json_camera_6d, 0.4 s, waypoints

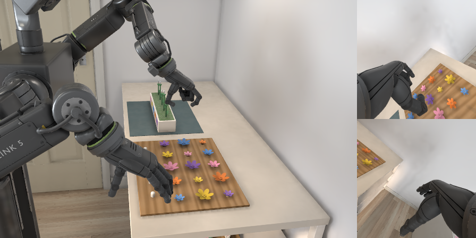R -72 134 593, -4 90 42, 100 0 9, 81, tips 13 -10 103, 18 89 104, 3 90 105, -11 90 102, -24 88 86. L 12 -35 961, -4 90 43, -100 -1 -8, 29, tips 13 -10 91, 13 -68 91, 5 -36 63, -8 -34 56, -18 -33 50. Base. Camera 661, 4 -91 -42
{"right": {"position": [-0.072, 0.134, 0.593], "rotation": [-0.084, -0.427, 0.901, 0.996, 0.003, 0.094], "gripper": 0.081, "thumb": [0.013, -0.010, 0.103], "index": [0.018, 0.089, 0.104], "middle": [0.003, 0.090, 0.105], "ring": [-0.011, 0.090, 0.102], "little": [-0.024, 0.088, 0.086]}, "left": {"position": [0.012, -0.035, 0.961], "rotation": [0.072, 0.428, -0.901, -0.996, -0.008, -0.083], "gripper": 0.029, "thumb": [0.013, -0.010, 0.091], "index": [0.013, -0.068, 0.091], "middle": [0.005, -0.036, 0.063], "ring": [-0.008, -0.034, 0.056], "little": [-0.018, -0.033, 0.050]}, "base": [0.000, 0.000, 0.000]}

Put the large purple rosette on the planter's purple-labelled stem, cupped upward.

{"right": {"position": [-0.072, 0.134, 0.593], "rotation": [-0.084, -0.426, 0.901, 0.996, 0.002, 0.094], "gripper": 0.081, "thumb": [0.013, -0.010, 0.103], "index": [0.018, 0.089, 0.104], "middle": [0.003, 0.090, 0.105], "ring": [-0.011, 0.090, 0.102], "little": [-0.024, 0.088, 0.086]}, "left": {"position": [0.040, 0.061, 1.075], "rotation": [-0.207, 0.410, -0.888, -0.977, -0.123, 0.172], "gripper": 0.029, "thumb": [0.013, -0.010, 0.090], "index": [0.013, -0.069, 0.091], "middle": [0.006, -0.036, 0.062], "ring": [-0.009, -0.034, 0.056], "little": [-0.018, -0.033, 0.050]}, "base": [0.000, 0.000, 0.000]}
